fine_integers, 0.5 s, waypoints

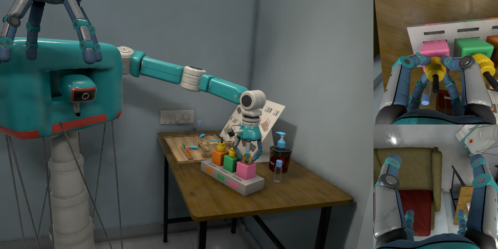R 511 -320 1216, 0 0 -100, 0 100 0, 126, tips 0 -73 123, 72 0 123, 0 72 123, -72 0 123. L 609 324 864, 0 -1 -100, -95 -30 0, 26, tips 0 20 123, 20 0 122, 0 -20 122, -20 0 122. Base. Camera 895 -562 1222, -51 82 -26, 84 53 3
51130,-31998,121602,12,31405,13,12610,0,-7257,12321,7239,0,12327,0,7238,12328,-7238,0,12328,60939,32449,86414,25273,-18542,109,2643,0,1962,12277,2009,0,12206,0,-2021,12219,-1991,0,12195,0,0,0

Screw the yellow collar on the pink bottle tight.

51289,-31918,121554,12,31418,2,12610,0,-7253,12323,7235,0,12329,0,7235,12329,-7235,0,12329,60968,32496,88182,25095,-18775,51,3527,0,2483,12337,2451,0,12280,0,-2476,12276,-2421,0,12254,-20,5,2
